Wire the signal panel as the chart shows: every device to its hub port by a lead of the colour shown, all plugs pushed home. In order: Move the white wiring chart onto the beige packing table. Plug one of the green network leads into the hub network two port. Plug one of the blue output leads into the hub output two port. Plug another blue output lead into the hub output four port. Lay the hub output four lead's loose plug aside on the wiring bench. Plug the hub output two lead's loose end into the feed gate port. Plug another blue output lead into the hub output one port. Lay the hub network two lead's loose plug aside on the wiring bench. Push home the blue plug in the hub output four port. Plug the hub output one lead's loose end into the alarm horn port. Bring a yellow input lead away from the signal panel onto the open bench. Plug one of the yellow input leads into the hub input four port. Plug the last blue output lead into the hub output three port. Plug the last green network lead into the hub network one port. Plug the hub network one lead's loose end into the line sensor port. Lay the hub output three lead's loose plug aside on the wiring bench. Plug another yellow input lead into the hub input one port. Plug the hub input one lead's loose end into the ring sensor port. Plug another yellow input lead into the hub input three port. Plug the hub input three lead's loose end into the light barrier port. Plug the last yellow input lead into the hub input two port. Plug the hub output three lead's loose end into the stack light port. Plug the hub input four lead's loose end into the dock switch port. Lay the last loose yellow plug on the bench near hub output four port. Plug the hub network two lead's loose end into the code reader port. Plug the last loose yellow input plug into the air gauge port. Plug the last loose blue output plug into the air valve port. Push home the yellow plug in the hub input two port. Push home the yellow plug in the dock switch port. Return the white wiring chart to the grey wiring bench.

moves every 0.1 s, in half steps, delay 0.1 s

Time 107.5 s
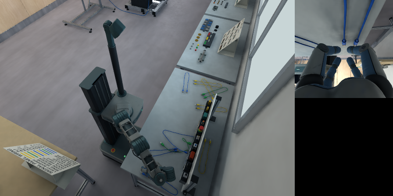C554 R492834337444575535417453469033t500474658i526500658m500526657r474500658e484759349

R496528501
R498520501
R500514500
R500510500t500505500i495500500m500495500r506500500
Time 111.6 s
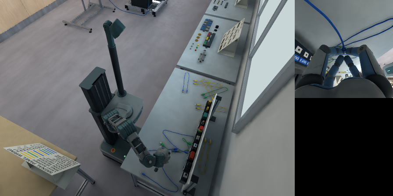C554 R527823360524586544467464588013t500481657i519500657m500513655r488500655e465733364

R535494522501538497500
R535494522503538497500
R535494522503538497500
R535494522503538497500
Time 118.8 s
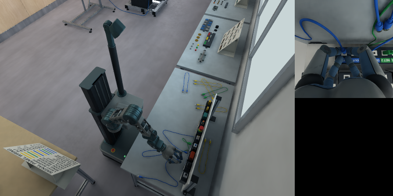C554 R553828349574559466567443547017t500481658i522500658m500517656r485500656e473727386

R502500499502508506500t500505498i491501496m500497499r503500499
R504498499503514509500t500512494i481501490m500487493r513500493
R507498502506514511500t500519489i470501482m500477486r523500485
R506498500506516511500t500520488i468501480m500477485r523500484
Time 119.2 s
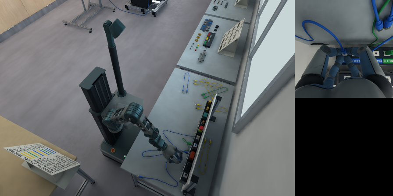C554 R553828349569562463572445541010t500482657i520500657m500511653r491500653e474725388

R506498498506516513500i468501479
R508498499506514511500t500520488i464501476m500478484r522500484
R513498494504510507500t500522487i462501473m500475481r524500481
R518500490i461501472r525500480
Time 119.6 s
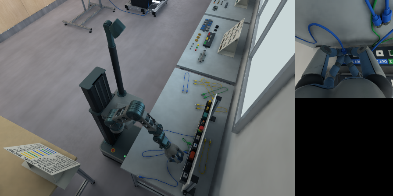C554 R554828348560569459580449531007t500484655i520500657m500510652r493500652e477724391

R515500493i461501472m500474480
Rt500522487i461501472
Ri461501472
hold
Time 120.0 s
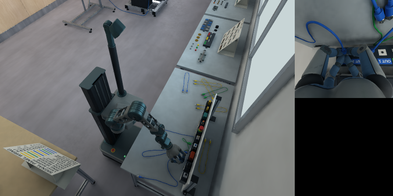C554 R557828347559570459581449530006t500484655i520500657m500510652r493500652e479724390

hold
Rt500521487i461501472m500475481
Ri461501472
R498500501501498502500i461501472
R498502501502494506500i461502471
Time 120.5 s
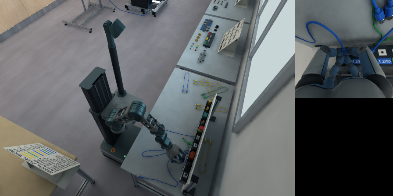C554 R557828347559570459581450530006t500484655i520500657m500510652r493500652e479724390

R498502501503494509500i460502471m500474480r525500480
R502500499503496508500i460502470
R506500498i460502470
Ri460502470
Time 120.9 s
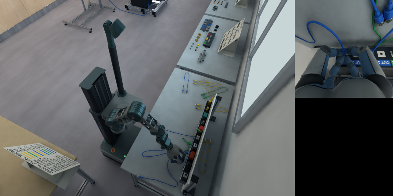C554 R556828347556573462582453532006t500484655i520500657m500510652r493500652e479724389

Ri460502470
Ri460502470
Rt501521487i460502470
R500500500499498498500t501521487i460502470
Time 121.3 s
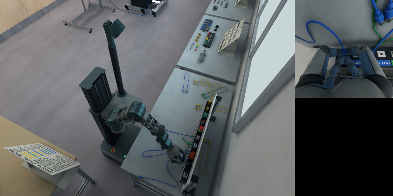C554 R557828347556573462582453532006t500484655i520500657m500510652r493500652e479724389

R496498501498492494500i460502470
R491496503494486489500i460502470
R494496500495490491500t501521488i459502470
R504500499t501521488i459503470
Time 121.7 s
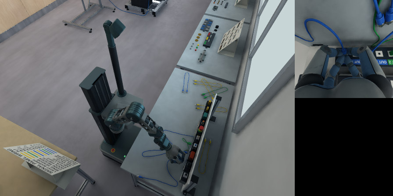C554 R556828347562569464578450538006t500484655i520500657m500510652r493500652e477724388

Rt501521488i459503469
R502500499t501521488i460503470
Rt501521488i460503470
Rt501521488i460503470m500475481r525500481
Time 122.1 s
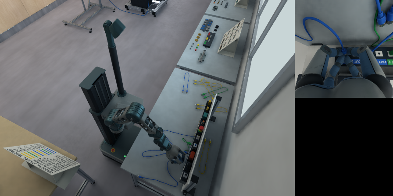C554 R557828347563569464577450539007t500484656i520500657m500510652r493500652e477724388

Rt501520488i460503470r524500481
R501502497t501520488i460503470
R504506494t501520488i461503470
R506504494t501520488i460503470
R507500496t501520489i460503470
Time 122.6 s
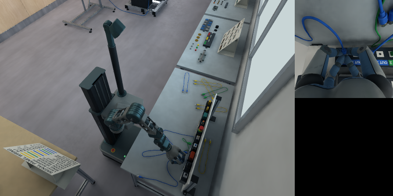C554 R557828346563569464577450539007t500484655i520500657m500510652r493500652e477725387

R509498495t501521488i460503469r525500480
R511498494t501521488i460503469
R513498494t501520489i460504470r525500481
R515496493t501520489i460504470r524500481
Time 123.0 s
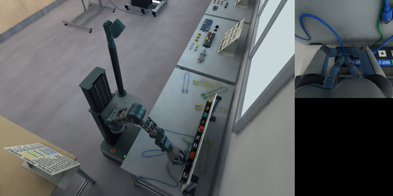C554 R559828345563569464577450539007t500484656i520500657m500510652r493500652e478725386

R518494492t501520489i460504470
R522494489t501520488i460504470m500476482
R523494488t500523485i462500473
R522494489499500496500
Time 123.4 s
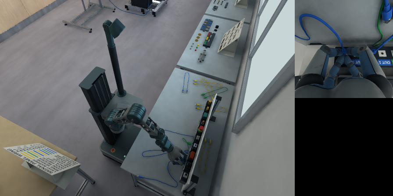C554 R559828345562570465578451539005t500484656i520500657m500508651r492500652e479726386

Rt500524484i460500470m500475481r527500478
Rt500525483i458500468m500473479r529500476
Rt500526482i457500466m500472477r530500474
R516494491t500526483i456500466
